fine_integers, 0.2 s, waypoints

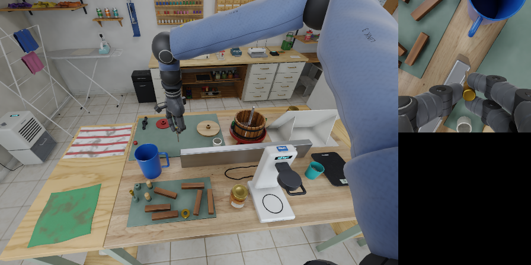R 727 -4 292, 1 0 -100, 92 39 1, 2, tips 0 -12 177, 15 12 178, -15 11 178. Base. Head -9 43. Camera 141 -17 813, 72 -11 -69, -15 -99 0
72699,-417,29210,17250,26117,112,174,0,-1250,17661,1517,1210,17812,-1517,1139,17828,0,0,0,-1511,7524

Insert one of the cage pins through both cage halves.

75901,-5962,28210,16702,26464,108,0,0,-858,17452,1517,844,17691,-1517,766,17714,0,-3,-2,-1511,7524
